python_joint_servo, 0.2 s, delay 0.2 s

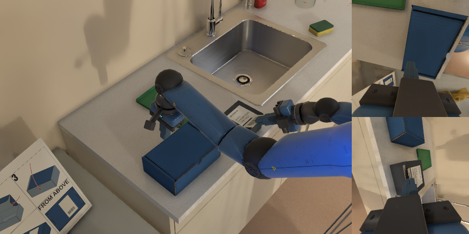R joints -4 -32 119 2 -29 -83, 424 -190 97, 84 7 -54, 54 -13 83, 0. L joints -17 37 67 0 -96 -88, 649 48 149, 13 -3 -99, -96 24 -14, 0. Torso joints 845. Base. Camera 189 737 1049, 37 -60 -71, -87 -49 -3
right.servo_j([-0.062, -0.552, 2.070, 0.037, -0.513, -1.441])
right.gripper.move(0.000)
left.servo_j([-0.289, 0.638, 1.177, -0.006, -1.677, -1.528])
left.gripper.move(0.000)
torso.move(0.845)
base.move(0.000, 0.000, 0.000)

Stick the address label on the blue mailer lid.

right.servo_j([-0.070, -0.561, 2.140, 0.025, -0.588, -1.421])
left.servo_j([-0.289, 0.634, 1.186, -0.006, -1.682, -1.528])
